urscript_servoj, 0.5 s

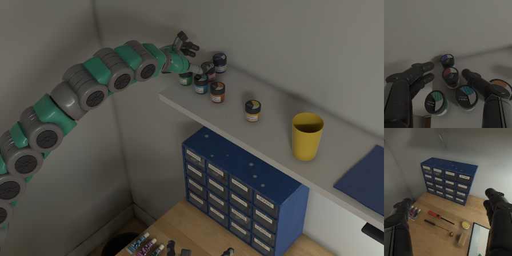R joints 36 -4 23 36 46 7 -20, 527 -231 1168, 82 43 -37, 48 -87 6, 126, tips 0 -75 146, 12 74 147, -12 74 147. L joints -17 12 2 7 -19 18 89, 872 103 1398, 90 2 -44, -9 -97 -23, 48, tips 0 33 146, 12 -32 146, -12 -32 146. Camera 69 -754 2204, 49 56 -67, 72 -69 -5
servoj([0.6271, -0.0720, 0.3987, 0.6334, 0.8099, 0.1243, -0.3561]) # right
rq_move(0) # right
set_thumb([0.000, -0.075, 0.146]) # right
set_index([0.012, 0.074, 0.147]) # right
set_middle([-0.012, 0.074, 0.147]) # right
servoj([-0.2900, 0.2026, 0.0384, 0.1183, -0.3243, 0.3223, 1.5587]) # left
rq_move(158) # left
set_thumb([0.000, 0.033, 0.146]) # left
set_index([0.012, -0.032, 0.146]) # left
set_middle([-0.012, -0.032, 0.146]) # left

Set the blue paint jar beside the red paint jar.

servoj([0.6274, -0.0721, 0.4000, 0.6339, 0.8097, 0.1231, -0.3570]) # right
servoj([-0.2724, 0.0955, 0.0054, 0.2273, -0.3179, 0.3064, 1.7517]) # left
rq_move(156) # left
set_middle([-0.012, -0.033, 0.146]) # left
